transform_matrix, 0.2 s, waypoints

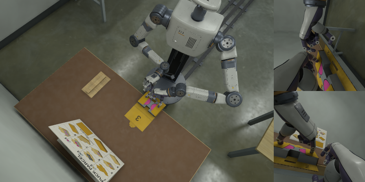R 433 -84 13, 77 -1 -64, 58 -41 70, 38, tips 15 11 114, 15 83 115, 6 43 74, -10 40 66, -22 39 60. L 491 -17 39, 68 -17 -71, 23 97 0, 67, tips 15 10 122, 15 -100 125, 6 -44 74, -10 -40 66, -22 -39 60. Base. Camera 1004 29 1360, -37 -12 -92, -46 88 7
right matrix: 0.271 0.583 0.766 0.433 0.913 -0.408 -0.012 -0.084 0.305 0.703 -0.643 0.013; gripper: 0.038; thumb: 0.015 0.011 0.114; index: 0.015 0.083 0.115; middle: 0.006 0.043 0.074; ring: -0.010 0.040 0.066; little: -0.022 0.039 0.060
left matrix: -0.692 0.232 0.683 0.491 0.162 0.973 -0.166 -0.017 -0.703 -0.004 -0.711 0.039; gripper: 0.067; thumb: 0.015 0.010 0.122; index: 0.015 -0.100 0.125; middle: 0.006 -0.044 0.074; ring: -0.010 -0.040 0.066; little: -0.022 -0.039 0.060
base: 0.000 0.000 0.000

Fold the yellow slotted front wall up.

right matrix: 0.280 0.571 0.772 0.449 0.910 -0.415 -0.023 -0.080 0.307 0.709 -0.635 0.016; middle: 0.006 0.044 0.074; little: -0.021 0.039 0.059
left matrix: -0.700 0.226 0.678 0.492 0.171 0.974 -0.149 -0.015 -0.694 0.012 -0.720 0.031; gripper: 0.052; thumb: 0.019 0.009 0.122; index: 0.019 -0.091 0.127; ring: -0.010 -0.040 0.067; little: -0.021 -0.039 0.060
